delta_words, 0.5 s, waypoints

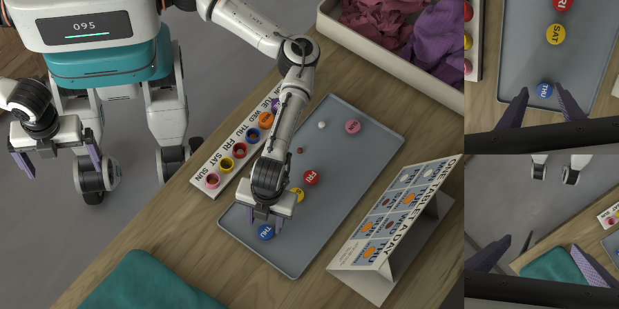R -387 1279 676, 0 100 0, 99 0 11, 128. L 34 1516 647, -1 100 1, 94 1 -34, 56. Base. Camera 1562, -3 88 48, 100 3 0

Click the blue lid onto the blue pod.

R right 0 tipaway 0 L right 1 down 1 near 9 tipnear 1 tipright 1 B500500500
